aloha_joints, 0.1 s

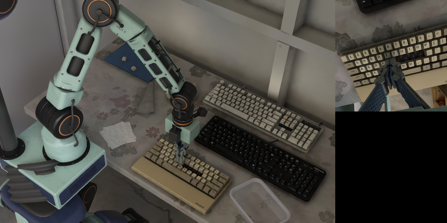R joints 11 24 -43 128 28 37 -74, 272 -276 52, 0 0 -100, 0 -100 0, 0. Torso joints 251. Base. Camera -599 -873 1332, 56 42 -71, 60 -80 0
[0.191, 0.427, -0.753, 2.234, 0.484, 0.651, -1.295, 0.00, 0.251, 0.000, 0.000, 0.000]

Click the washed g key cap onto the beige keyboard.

[0.203, 0.438, -0.739, 2.236, 0.498, 0.639, -1.307, 0.00, 0.251, 0.000, 0.000, 0.000]
